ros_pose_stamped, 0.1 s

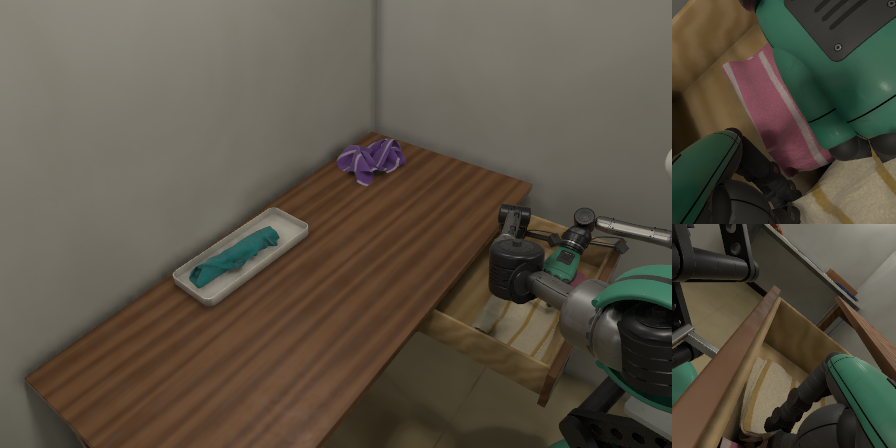R 356 -162 707, -8 31 -95, -21 92 32, 0, tips 12 36 125, 22 46 124, 8 50 126, -10 43 56, -22 42 51. L 478 -136 709, -9 41 -91, -20 89 42, 0, tips 13 -38 125, 22 -49 125, 5 -50 126, -10 -43 56, -22 -42 51. Base. Camera -35 810 1708, 62 -47 -62, -63 -78 -4
right_pose: {position: {x: 0.3560, y: -0.1625, z: 0.7074}, orientation: {x: 0.110, y: -0.981, z: -0.161, w: 0.020}}
right_gripper: {position: 0.0000}
right_thumb: {thumb_x: 0.0118, thumb_y: 0.0365, thumb_z: 0.1250}
right_index: {index_x: 0.0222, index_y: 0.0456, index_z: 0.1239}
right_middle: {middle_x: 0.0077, middle_y: 0.0504, middle_z: 0.1256}
right_ring: {ring_x: -0.0101, ring_y: 0.0426, ring_z: 0.0559}
right_little: {little_x: -0.0219, little_y: 0.0418, little_z: 0.0509}
left_pose: {position: {x: 0.4784, y: -0.1364, z: 0.7091}, orientation: {x: 0.107, y: -0.971, z: -0.214, w: 0.021}}
left_gripper: {position: 0.0000}
left_thumb: {thumb_x: 0.0132, thumb_y: -0.0376, thumb_z: 0.1246}
left_index: {index_x: 0.0224, index_y: -0.0489, index_z: 0.1252}
left_middle: {middle_x: 0.0054, middle_y: -0.0497, middle_z: 0.1262}
left_ring: {ring_x: -0.0104, ring_y: -0.0427, ring_z: 0.0559}
left_little: {little_x: -0.0219, little_y: -0.0418, little_z: 0.0509}
base: {forward: 0.0000, left: 0.0000, turn_left: 0.000}

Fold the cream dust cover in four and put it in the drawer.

right_pose: {position: {x: 0.3578, y: -0.1701, z: 0.6980}, orientation: {x: 0.110, y: -0.981, z: -0.160, w: 0.021}}
right_thumb: {thumb_x: 0.0189, thumb_y: 0.0681, thumb_z: 0.1101}
right_index: {index_x: 0.0189, index_y: 0.0340, index_z: 0.1185}
right_middle: {middle_x: 0.0043, middle_y: 0.0361, middle_z: 0.1173}
right_ring: {ring_x: -0.0106, ring_y: 0.0421, ring_z: 0.0565}
right_little: {little_x: -0.0213, little_y: 0.0409, little_z: 0.0515}
left_pose: {position: {x: 0.4809, y: -0.1434, z: 0.6995}, orientation: {x: 0.108, y: -0.971, z: -0.213, w: 0.019}}
left_thumb: {thumb_x: 0.0183, thumb_y: -0.0682, thumb_z: 0.1104}
left_index: {index_x: 0.0194, index_y: -0.0341, index_z: 0.1190}
left_middle: {middle_x: 0.0048, middle_y: -0.0346, middle_z: 0.1172}
left_ring: {ring_x: -0.0106, ring_y: -0.0429, ring_z: 0.0555}
left_little: {little_x: -0.0213, little_y: -0.0415, little_z: 0.0511}
